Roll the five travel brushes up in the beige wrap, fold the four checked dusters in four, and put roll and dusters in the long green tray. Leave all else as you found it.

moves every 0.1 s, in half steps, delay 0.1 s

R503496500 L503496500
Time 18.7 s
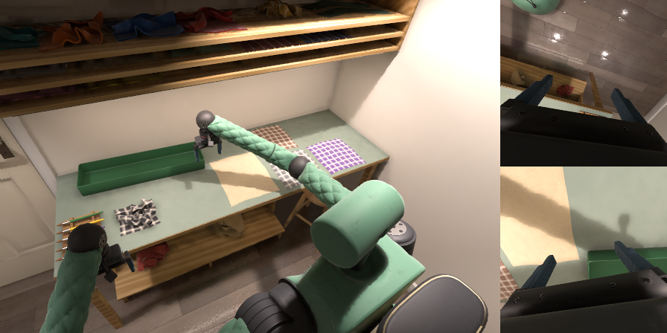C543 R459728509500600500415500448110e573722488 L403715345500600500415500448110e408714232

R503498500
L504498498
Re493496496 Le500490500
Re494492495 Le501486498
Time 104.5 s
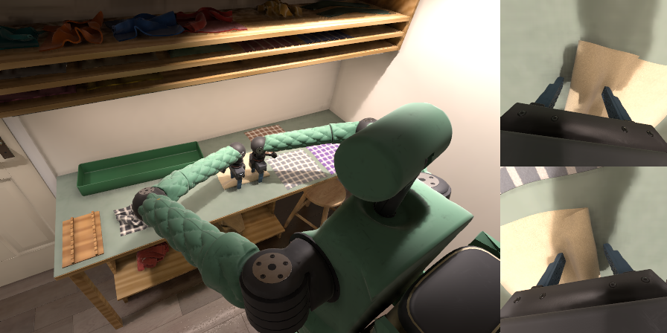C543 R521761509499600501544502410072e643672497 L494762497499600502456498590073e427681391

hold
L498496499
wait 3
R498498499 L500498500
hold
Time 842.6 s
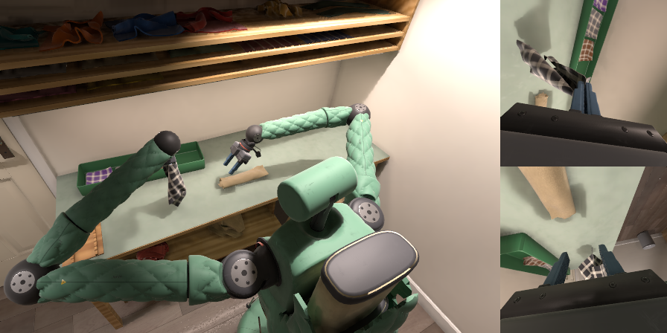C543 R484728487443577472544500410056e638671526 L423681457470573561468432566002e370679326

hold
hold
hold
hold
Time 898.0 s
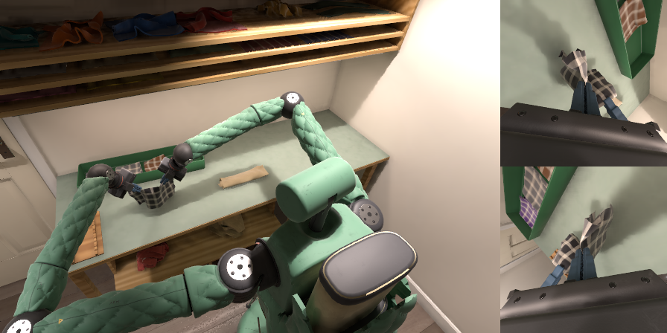C543 R412728463445583504583555491002e555649508 L389728451531583546544444570002e374698300

hold
hold
hold
hold
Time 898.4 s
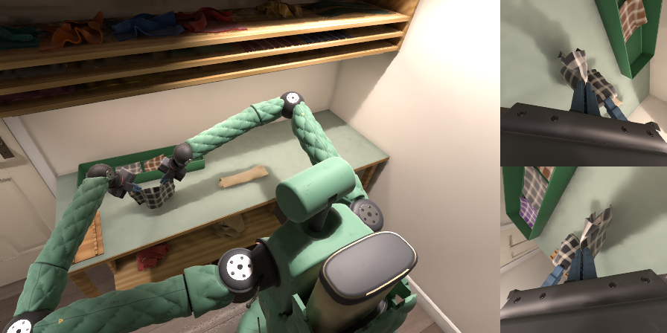C543 R412728463445583504583555491002e555649508 L389728451531583546544444570002e374698300

hold
hold
hold
hold
hold
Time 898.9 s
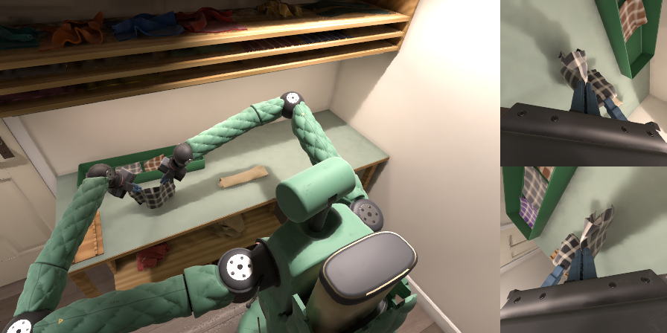C543 R412728463445583504583555491002e555649508 L389728451531583546544444570002e374698300

hold
R494498498500486503500 L500496500504514498500
R485498495499472507500 L496496502505528497500
R481498497499468510500 L493498505505532494500
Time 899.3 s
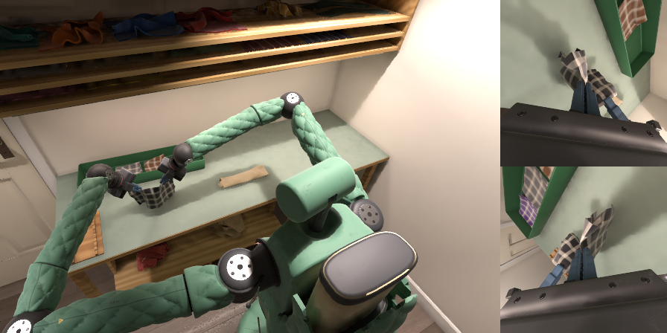C543 R411728462444583502583556495002e555651509 L389728451533582546547443568002e374698301

R483498498499468510500 L495498503507534495500
R483496496499468507500e493560518 L497498500507532495500
R482496493499468507500 L498496499505532497500
R482498490501470508500 L500498500505530497500e493496533
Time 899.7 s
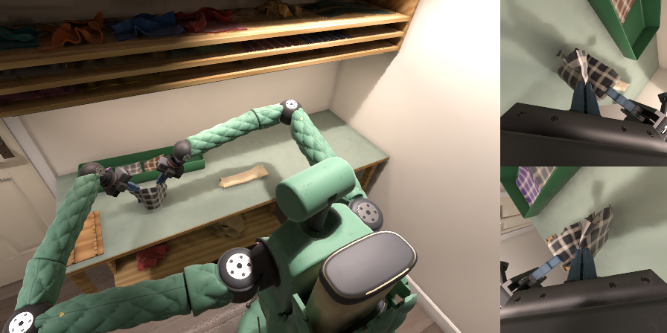C543 R407728462441580489579560512002e556662514 L387728452545579540559439553002e373699305

R482502490499470507500 L504500501504528495500
R480504486499476504500 L513504506503524497500
R479510487500484503500 L523508510500518500500
R489504491502492501500 L519504506500508500500
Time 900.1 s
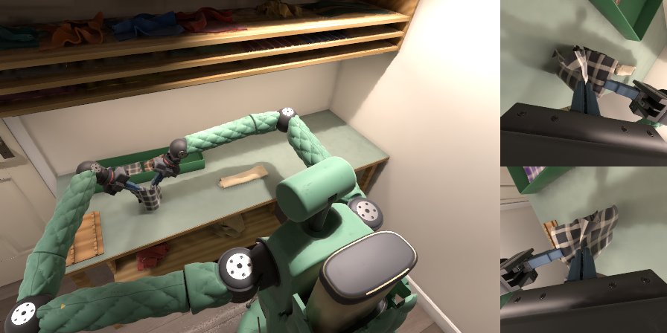C543 R402729460442577474571564531002e553674516 L388729453557576531567435536002e371698310

hold
hold
hold
hold
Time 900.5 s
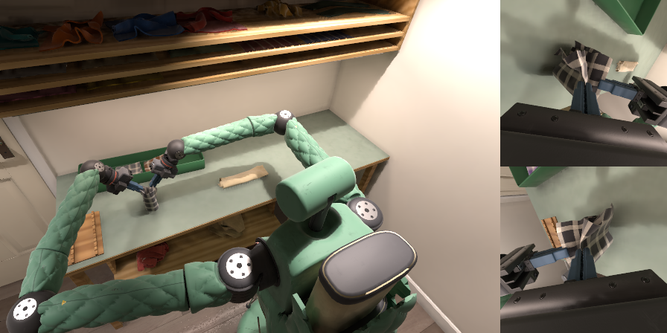C543 R400730459442577472569564533002e551676515 L390730453558576529568435533002e371698312

hold
hold
hold
hold
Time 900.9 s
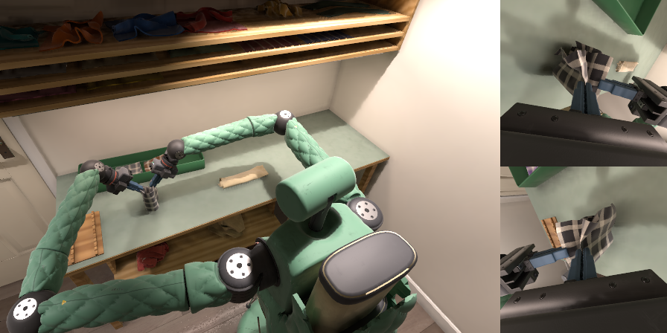C543 R400730459442577472569564533002e551677515 L390730454558576529568435534002e371698312

hold
hold
hold
hold
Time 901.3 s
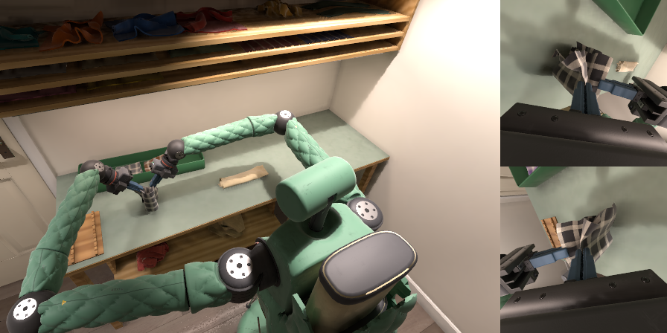C543 R400730459442577472569564533002e551677515 L390730454558576529568435534002e371698312

hold
hold
hold
hold
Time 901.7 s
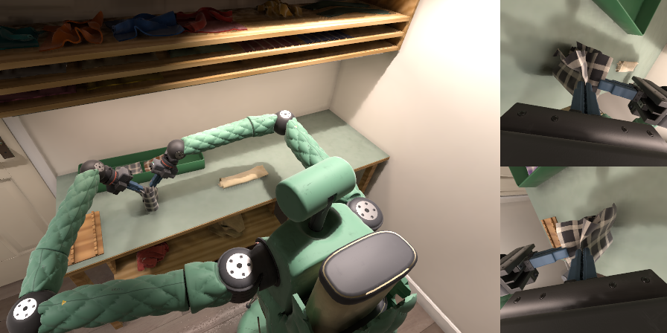C543 R400730459442577472569564533002e551677515 L390730454558576529568435534002e371698312

hold
hold
hold
hold
R512502505497498503500 L512502505
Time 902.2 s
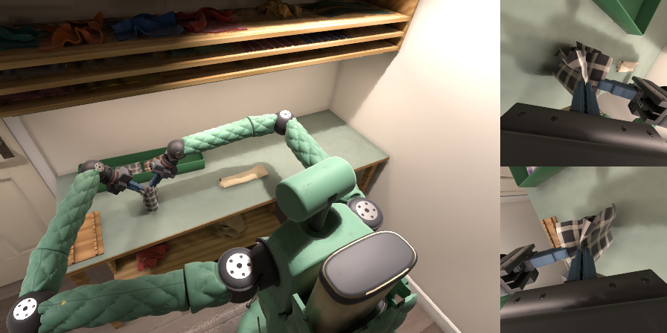C543 R400730459442577472569564533002e551677515 L390730454558576529568435534002e371698312

R522508508498498506500e514526512 L523506510
R528512513496500507500e525526516 L532510515
R531512513496500507500 L534510516502502501500
R532516515498500506500 L532510515500502503500
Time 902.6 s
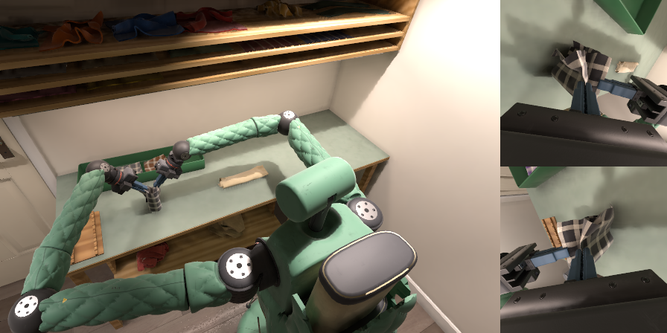C543 R404733461439574470566567532002e556679518 L395732456558576529569435533002e371699314

R532516515498500506500 L532510515499500504500
R534520513 L535510514498500506500e495496530
R535520514497500503500 L535510514496500507500e495490530
R535520517499500504500e528530513 L534510516495500509500e491496535
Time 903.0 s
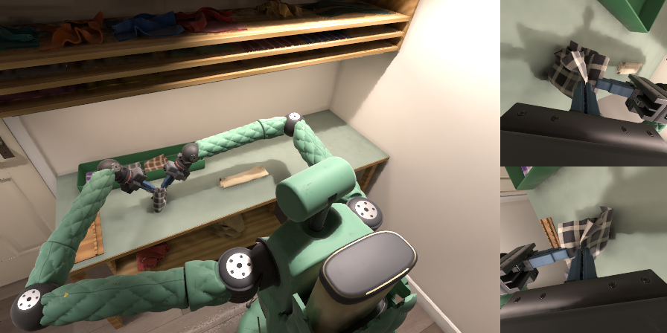C543 R411738464437571469564570531002e564683522 L402735459555579527571438534002e370699317

R534522516499500504500e528530513 L535510514495500509500
R534524513497500503500e528534513 L534512513497500510500
R534526513496500505500e526538512 L532512515498500509500
R532526515498500506500 L532512515496500507500
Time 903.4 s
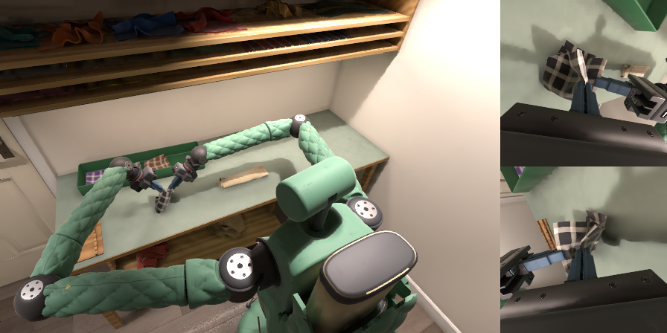C543 R418743467435569468562573530002e572688525 L409739463550583525575444536002e369697323

R531526513499498504500 L531512513496500507500
R529526512499498504500 L528512513496500507500
R526524512498500506500 L528512511498500506500
R526526509 L528510511498500506500
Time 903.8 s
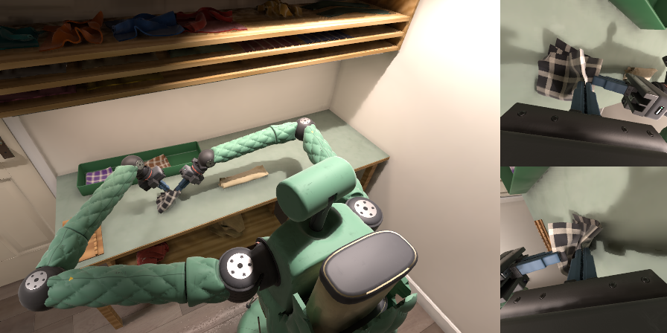C543 R424750471433566467559575529002e580694528 L415742466545586522578449538002e368697329

R526524509499500504500e523534507 L526510512496500507500
R523522510498500506500e519534506 L523508510496500507500
R522522511498500506500e520532504 L522508508498500506500
R520518507497500503500e516530503 L519506508498500506500
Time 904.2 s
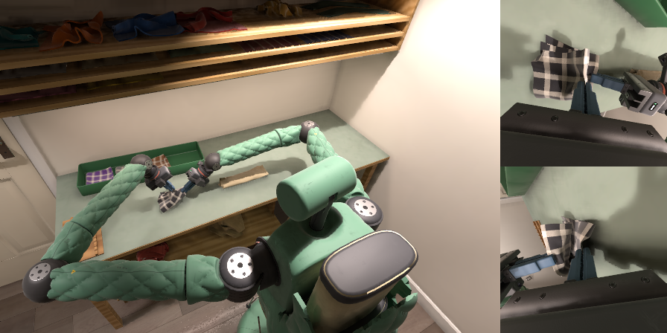C543 R430756473430563466556578527002e586699530 L420745468541589520580454539002e368696334

R516510506499500502500e511526502 L518502507
R515510505 L516502506499500504500
R513508503 L513502503
L509500502
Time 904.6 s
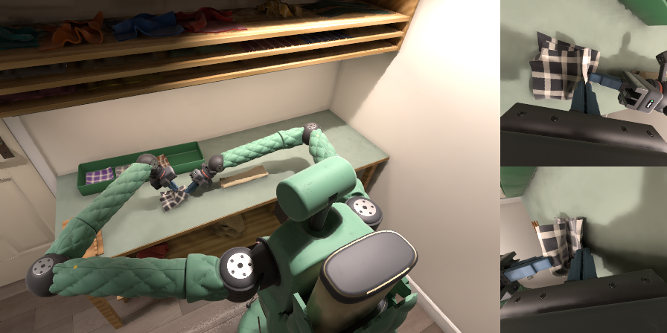C543 R433759475429562465556579527002e590702530 L424747470538590519581457539002e368696338

R504498498
hold
R503496500
R503496500500500500514
R503496500500500500506
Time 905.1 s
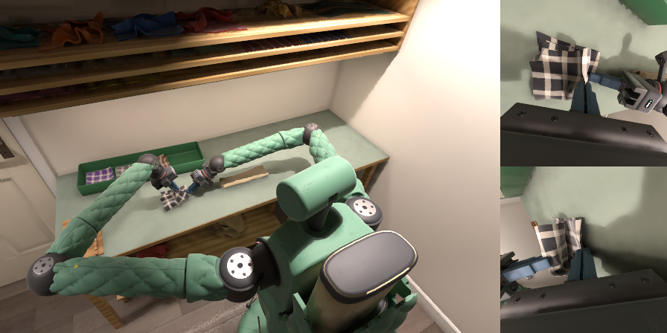C543 R433760475430562465556579527002e591703530 L424747470538590519581457539002e368697338

R503494500502500501507
R507496501
R509492502500500500508
R513486503
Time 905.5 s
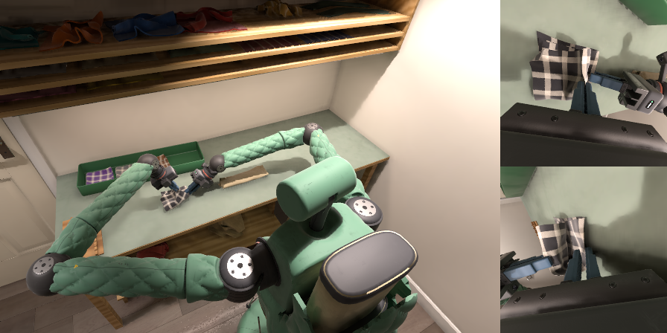C543 R434759475429562466555579527012e592703530 L424747470538590519581457539002e368697338

R519480506501500498500
R528474511501500496500
R535472514502500494504 L501496498499502502500
R544468519504500493500e531474503 L503498500495502512500
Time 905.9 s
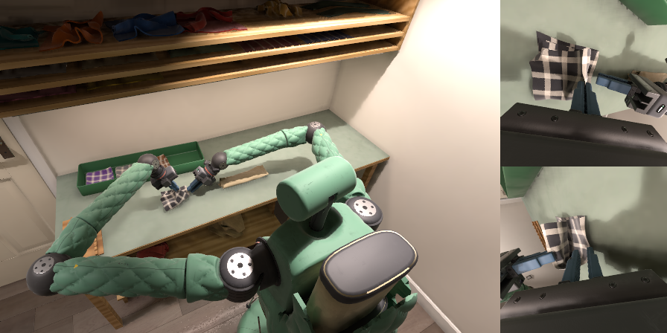C543 R437756477430563466557578527014e595701531 L424747470538590519581457539002e368697338

R553466527506500490503 L504502501490504521500e500484543
R565464529507500485500 L512506505488506526500
R574462534507500482503 L518510507488506529500
R575466535510500482500e548466499 L520514507487506531500
